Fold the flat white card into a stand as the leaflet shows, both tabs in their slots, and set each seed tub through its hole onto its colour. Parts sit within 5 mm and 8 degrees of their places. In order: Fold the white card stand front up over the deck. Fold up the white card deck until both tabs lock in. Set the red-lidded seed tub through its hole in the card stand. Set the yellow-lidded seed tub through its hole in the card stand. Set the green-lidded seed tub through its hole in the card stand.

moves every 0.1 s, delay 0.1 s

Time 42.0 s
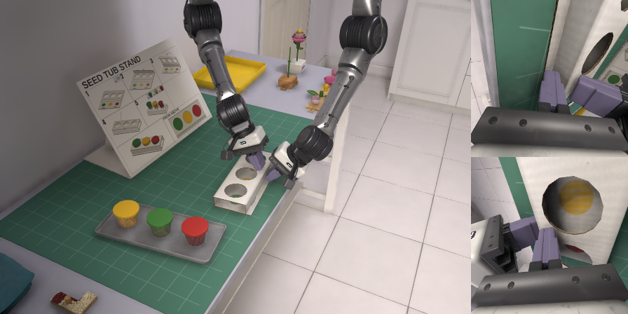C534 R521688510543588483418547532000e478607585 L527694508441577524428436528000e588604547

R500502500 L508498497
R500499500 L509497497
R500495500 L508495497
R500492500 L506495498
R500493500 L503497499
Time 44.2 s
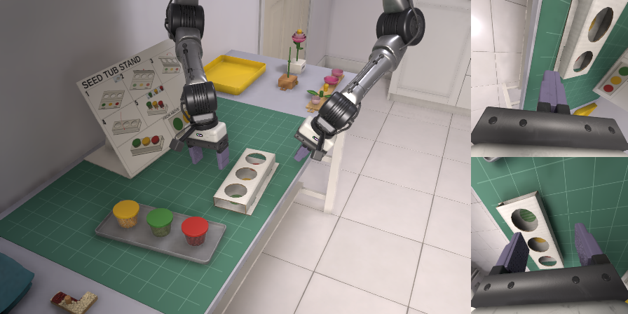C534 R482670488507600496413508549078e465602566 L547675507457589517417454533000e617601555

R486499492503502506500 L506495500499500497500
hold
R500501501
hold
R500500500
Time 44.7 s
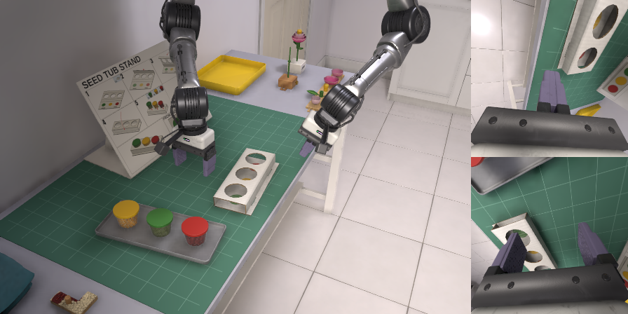C534 R477670485500600500414500551078e464601562 L549673507461591515416458533000e619601556

B508497506
B522493516
B538490526
B548486533
B551483537
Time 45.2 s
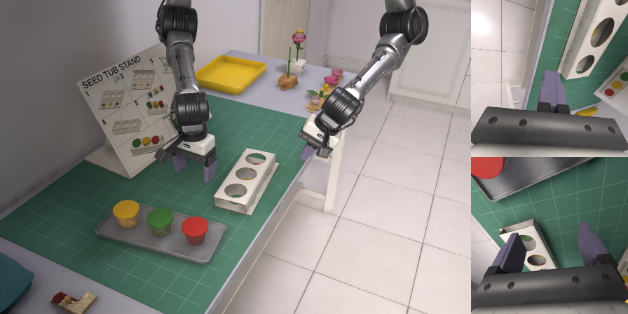C534 R477670475500600500412500548078e462601552 L549673501460591514414458529000e616601552

L498501501 B548482536
B540484530
B527489520
B512495509
hold
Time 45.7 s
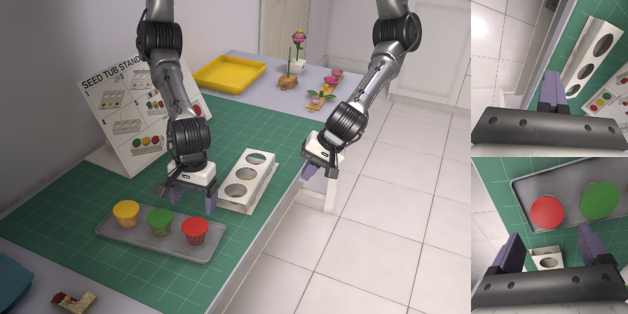C534 R479669446500600499407500537078e455601522 L547673480459591509412458519000e608601540

hold
hold
hold
hold
hold
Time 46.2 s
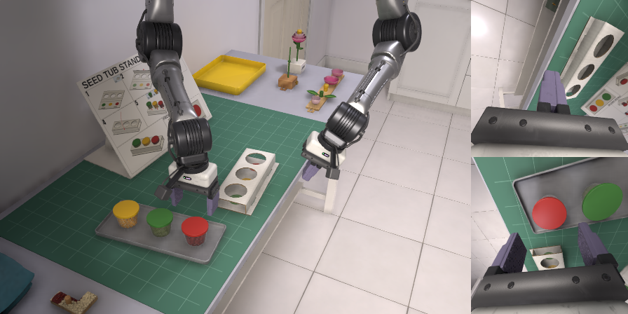C534 R480670447500600500407500537078e455601522 L547673480459591509411458519000e608601540

R499517499
R497533497500500500496
R498535498
R499529499
R500522500
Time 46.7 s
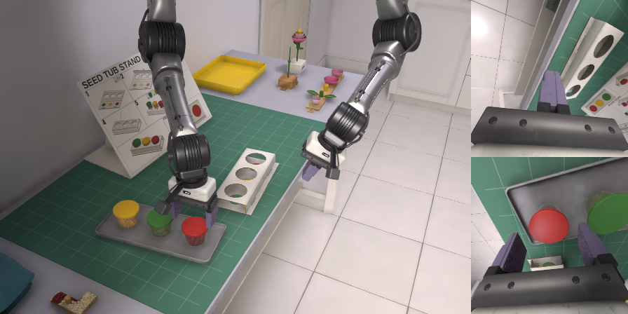C534 R479682446500600500407500537078e459599515 L547673480459591509411458519000e608601540

R500514500
R500506499
hold
hold
R500500500500500500485
hold
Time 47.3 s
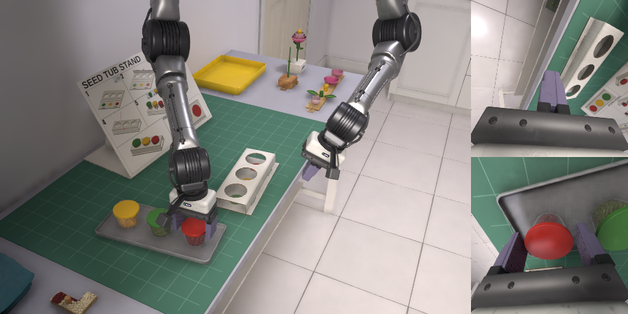C534 R479687446500600500407500537074e460597513 L547673480459591509411458519000e608601540

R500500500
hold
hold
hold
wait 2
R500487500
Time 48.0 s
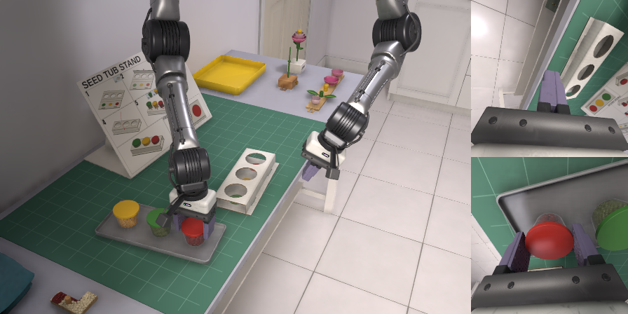C534 R479687446500600500407500537063e460597513 L547673480459591509411458519000e608601540

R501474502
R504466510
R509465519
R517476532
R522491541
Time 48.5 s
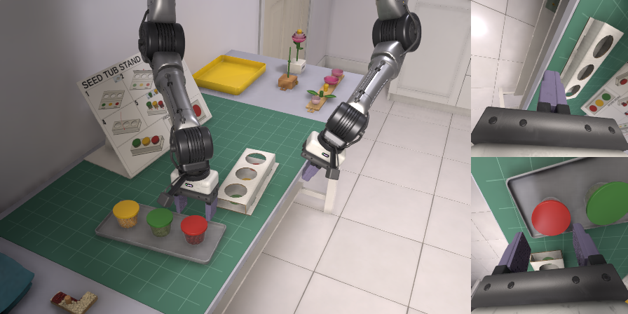C534 R481674450500600499407500537064e456602524 L547673480459591509411458519000e608601540

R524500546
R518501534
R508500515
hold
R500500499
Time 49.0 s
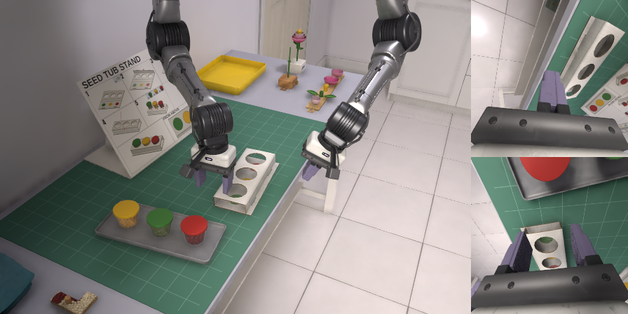C534 R490672468500600500407500537059e457606540 L547673481459591509411458519000e608601540

hold
R499500499500500500519
R494500490
R487500478
R481500467
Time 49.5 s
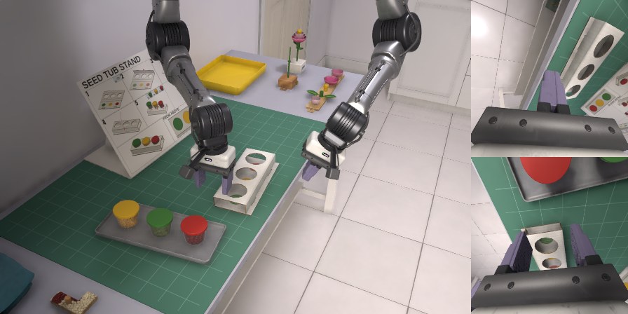C534 R488672465500600500407500537059e457605536 L547673481459591509411458519000e608601540

R477500461
R479500465
R485500474
R492500487
hold
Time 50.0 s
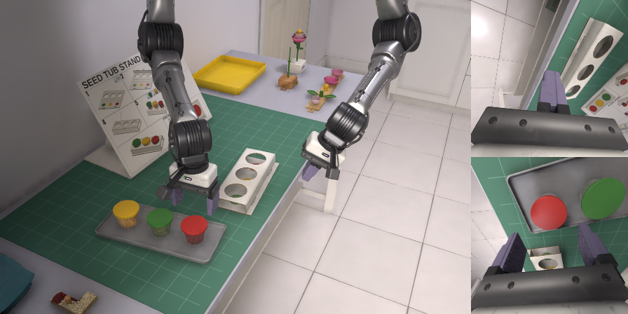C534 R479672448500600500407500537078e455601522 L547673480459591509411458519000e608601540

hold
hold
hold
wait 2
R500501499
hold
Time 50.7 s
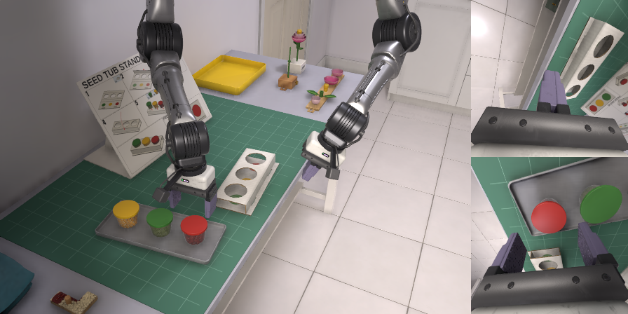C534 R478672448500600500407500537078e455601522 L547673480459591509411458519000e608601540

hold
hold
R500512500
R500525500501500500496
R500530501
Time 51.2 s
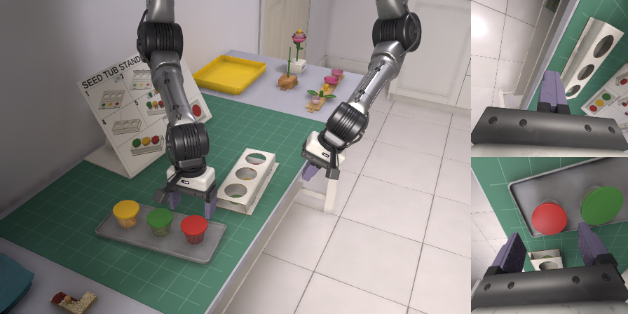C534 R478674447500600500407500537078e456601521 L547673480459591509411458519000e608601540

R500527500
R500521500
R500513500499500500500
R500507500
hold
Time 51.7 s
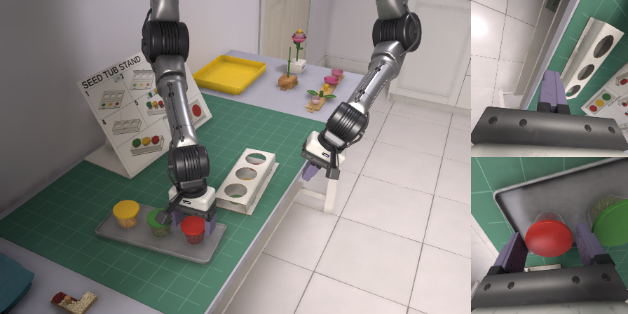C534 R478687447500600500407500537074e460598515 L547673480459591509411458519000e608601540

hold
R500499500500500500484
hold
hold
hold
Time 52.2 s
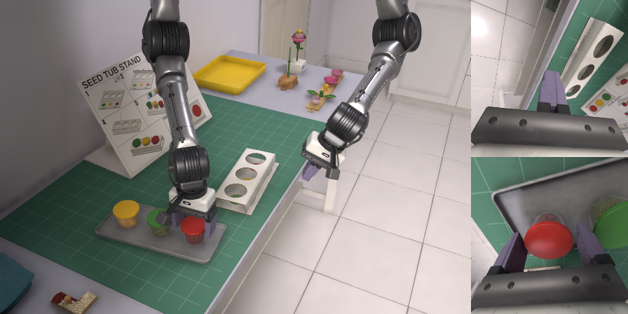C534 R478687448500600500407500537073e460598515 L547673480459591509411458519000e608601540

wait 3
R500500500500500500494
hold
hold
R500487500
R501474501
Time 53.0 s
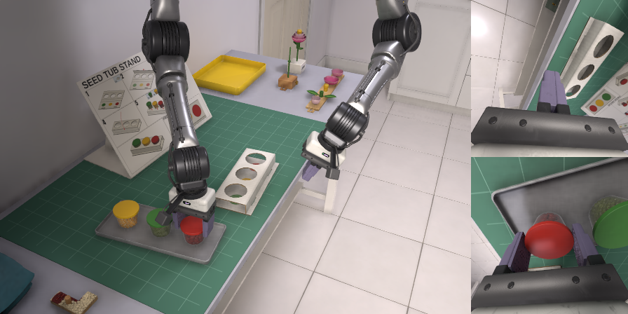C534 R478687448500600500407500537063e460598515 L547673480459591509411458519000e608601540

R504466509
R510465518
R517476531
R522491541
R524499546e502509539
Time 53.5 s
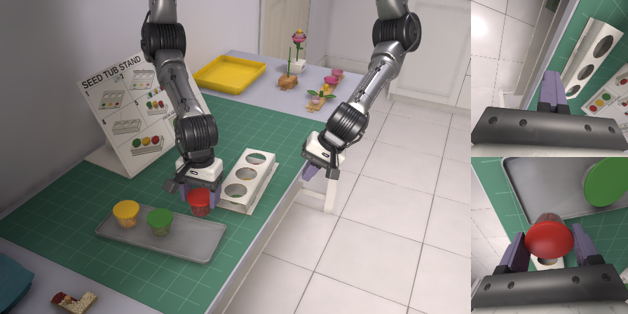C534 R484672457500600500407500537063e456604529 L547673480459591509411458519000e608601540

R525501546
R524501545
R525500545
R525500545
R525500545
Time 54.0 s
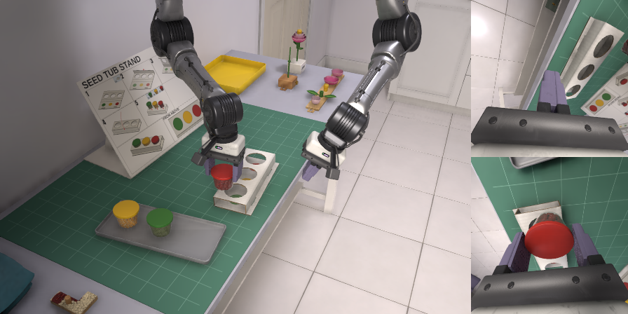C534 R497672482500600500407500537063e459607550 L547673480459591509411458519000e608601540

R524500544
R524500544
R524500544e506496531
R525501545
R525503545
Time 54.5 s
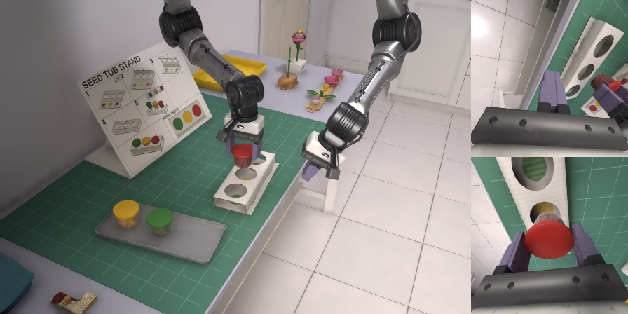C534 R509672506500600500407500537063e463606569 L547673480459591509411458519000e608601540

R523506542
R516511529
R508515514
R502511504
hold
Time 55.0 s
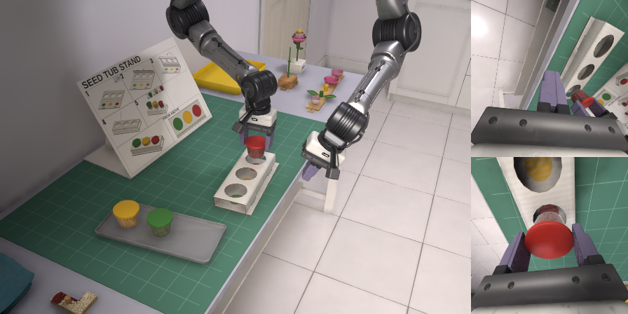C534 R518677522500600500407500537063e467604580 L547673480459591509411458519000e608601540

hold
hold
R501507500
R501516500
R501520500
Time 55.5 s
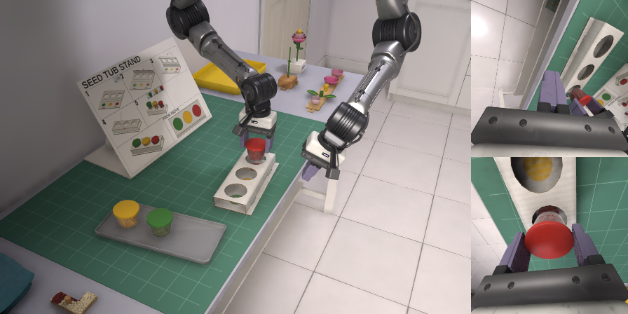C534 R518681522500600500407500537063e468604579 L547673480459591509411458519000e608601540

R500520499
R500515500
R499510500500500500511
hold
R500501499
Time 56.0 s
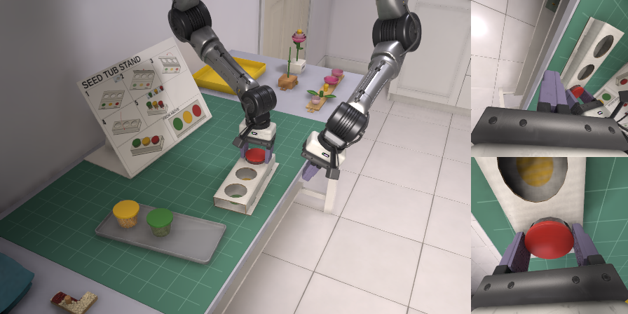C534 R518688522500600500407500537063e469604576 L547673480459591509411458519000e608601540

hold
R500501500
hold
hold
hold
R499487499
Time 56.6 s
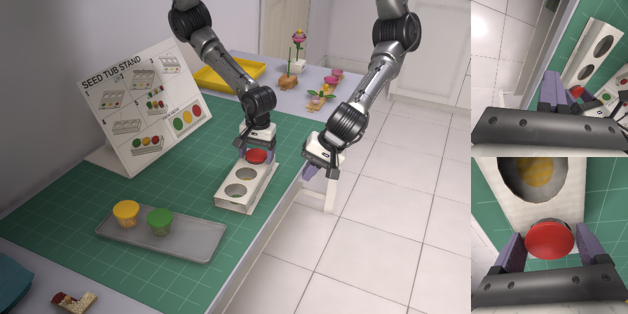C534 R518688522500600500407500537074e469604576 L547673480459591509411458519000e608601540

R497474498500500500504e491499509
R488467492
R477468484
R467478476
R461490471
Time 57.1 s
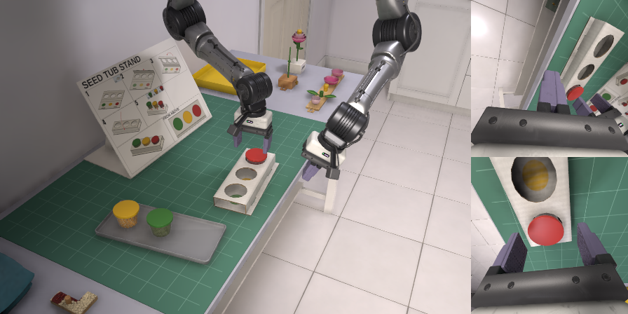C534 R513675518500600500407500537078e464604579 L547673480459591509411458519000e608601540

R457497469
R457498469
R458498470
R458498469e474501479
R458498469
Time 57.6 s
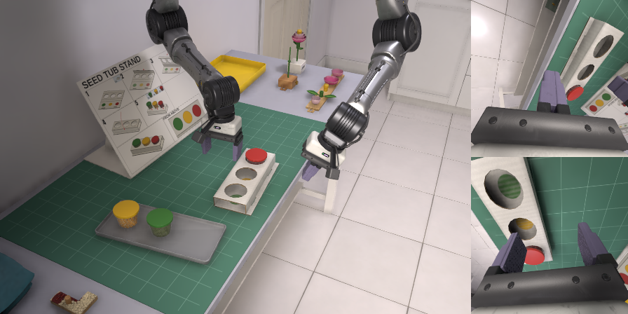C534 R491672502500600500407500537078e451606571 L547673480459591509411458519000e608601540

R458498469
R459499470
R458499470
R458498470
R458498470
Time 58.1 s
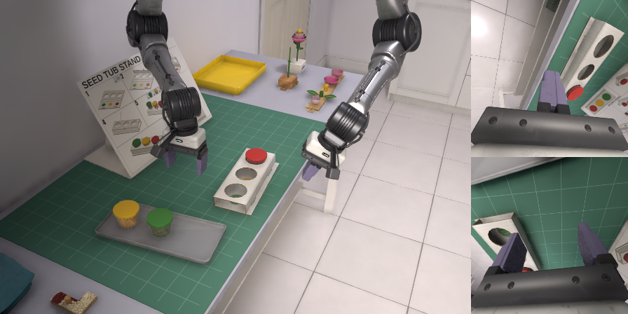C534 R466671484500600500407500537078e437605556 L547673480459591509411458519000e608601540

R459498470
R458498470
R458498470
R460498471
R467498476
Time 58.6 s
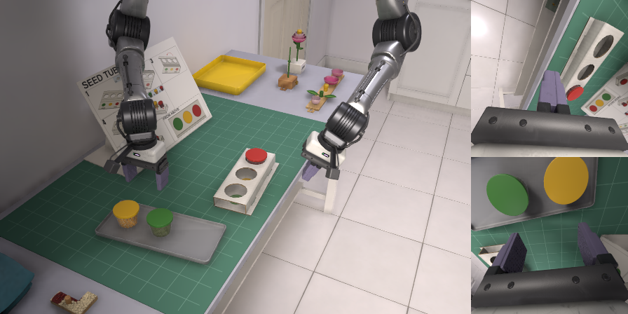C534 R444671467500600500407500537078e428602543 L547673480459591509411458519000e608601540

R477498483
R488499492
hold
R500500500
hold
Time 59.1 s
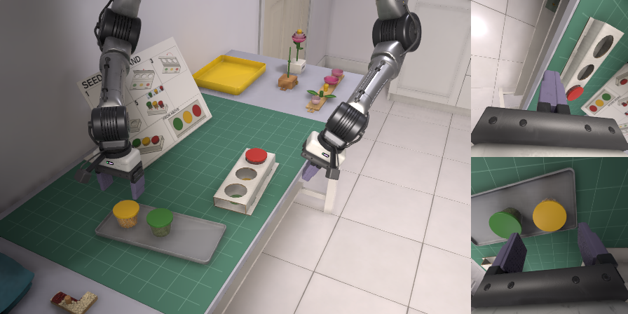C534 R436670461500600500407500537078e426600538 L547673480459591509411458519000e608601540

R500503500
R500517501
R500531501500500500496
R501534501
R500530500
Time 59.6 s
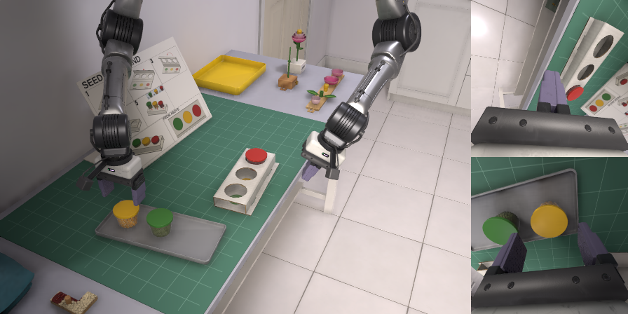C534 R435679461500600500407500537078e430601535 L547673480459591509411458519000e608601540

R500521500
R500514500
hold
R500502500
hold
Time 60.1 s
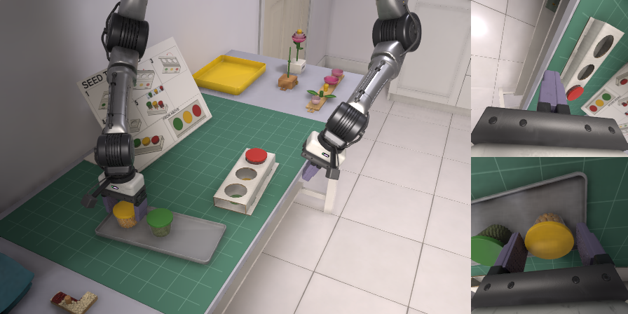C534 R436687461500600500407500537074e433601532 L547673480459591509411458519000e608601540

R500500501500500500484
hold
hold
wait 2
R499500500500500500494
hold
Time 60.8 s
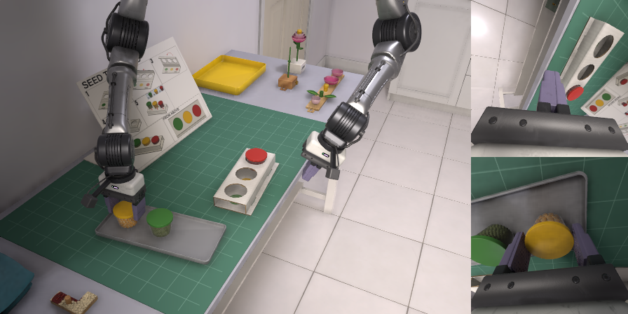C534 R436687461500600500407500537063e432601532 L547673480459591509411458519000e608601540

hold
hold
R500487499
R502473500
R509465505
R520465511
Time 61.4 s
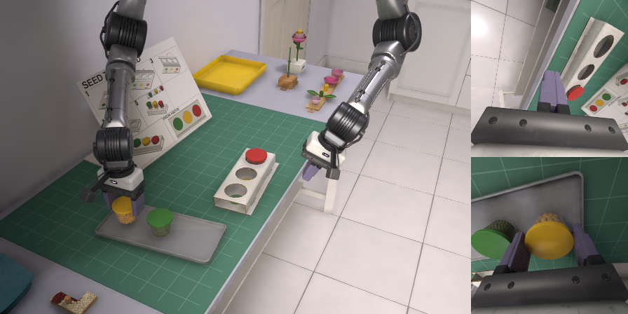C534 R436682461500600500407500537063e430601535 L547673480459591509411458519000e608601540

R532477518
R541491523e510506522
R547499526
R547500525
R546500524
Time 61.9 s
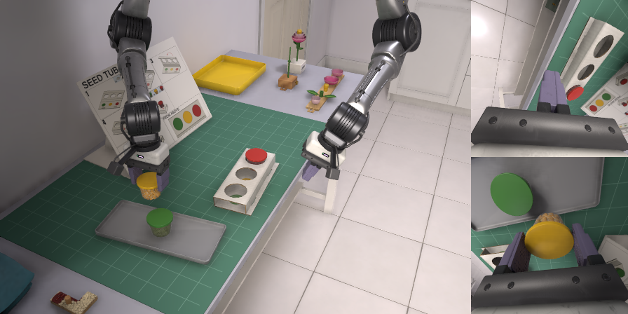C534 R453672471500600500407500537063e433603547 L547673480459591509411458519000e608601540

R546500525
R545500525
R546500525
R546500525
R546500525
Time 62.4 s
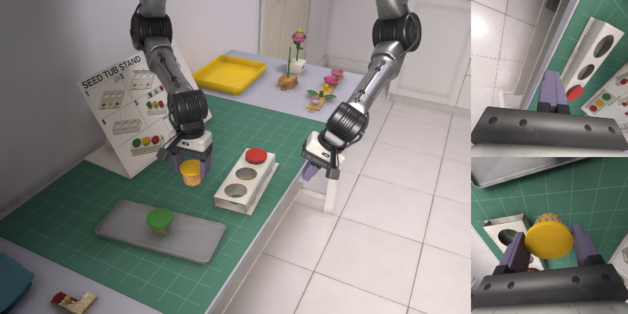C534 R478672485500600500407500537063e445606557 L547673480459591509411458519000e608601540

R545500525
R545501525
R545502525e524500511
R543505523
R529511516
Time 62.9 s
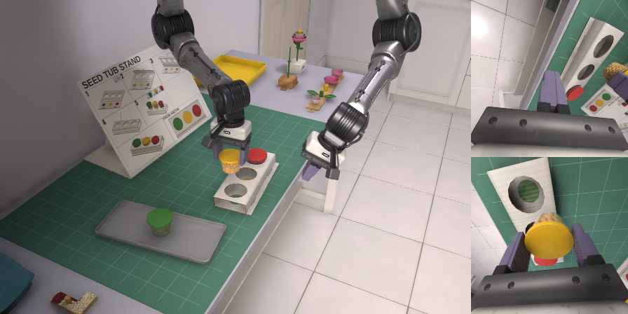C534 R505672500500600500407500537063e461607566 L547673480459591509411458519000e608601540

R515515509
R504511503
hold
hold
hold
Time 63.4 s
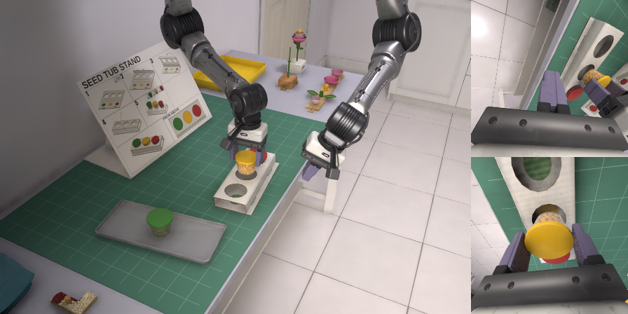C534 R510677503500600500407500537063e464607566 L547673480459591509411458519000e608601540

R500508500
R501516499
R501520499
R500520500
R499516500
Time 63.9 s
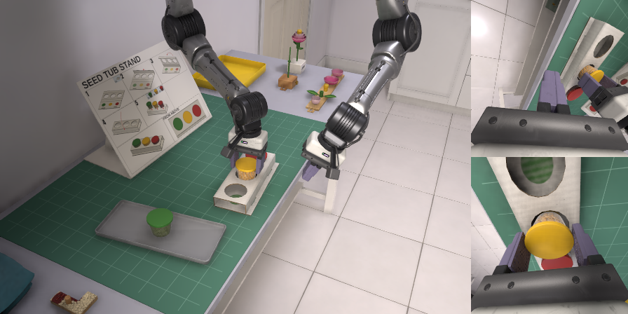C534 R511685503500600500407500537063e466607563 L547673480459591509411458519000e608601540

R500510500500500500511
R500504500
hold
hold
hold
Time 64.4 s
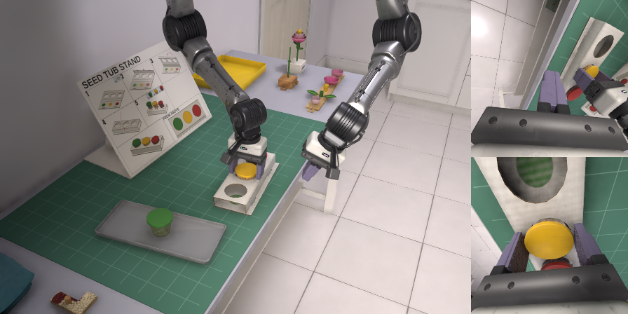C534 R511688503500600500407500537072e466607562 L547673480459591509411458519000e608601540

hold
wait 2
R500487499
R498473497500500500504
R488466489
R476468479
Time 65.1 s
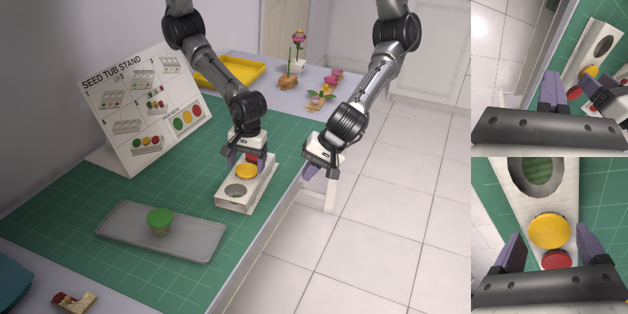C534 R510680502500600500407500537074e465607564 L547673480459591509411458519000e608601540

R466478470e478502485
R461490465
R459496463
R460497463
R460497463
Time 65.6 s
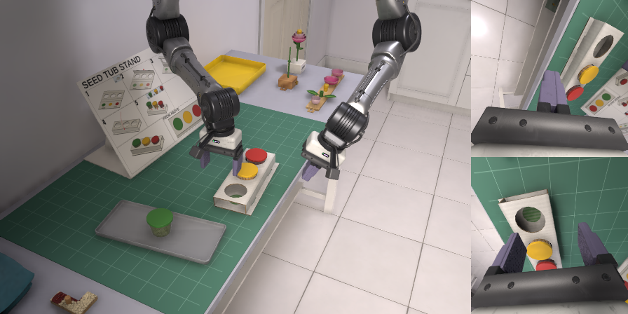C534 R491672485500600500407500537078e455607557 L547673480459591509411458519000e608601540

R460497463
R459498463
R460497463
R460497464
R461497465
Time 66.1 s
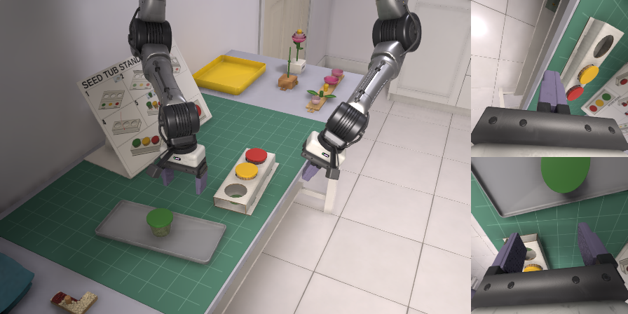C534 R468671463500600500407500537078e444605539 L547673480459591509411458519000e608601540

R468498472
R478498479
R489499490
hold
hold
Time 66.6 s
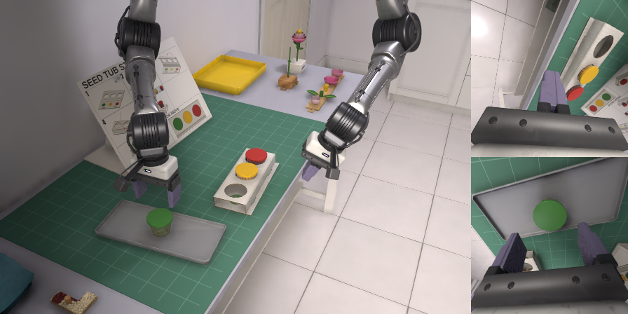C534 R457670453500600500407500537078e440602531 L547673480459591509411458519000e608601540

hold
R499517500
R499532500500500500496
R500535500
R500529499
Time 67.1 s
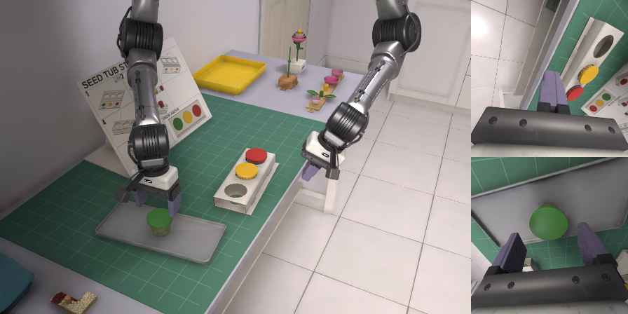C534 R457679454500600501407500537078e442602529 L547673480459591509411458519000e608601540

R500522500
R500514500
hold
R500502500
R500500500
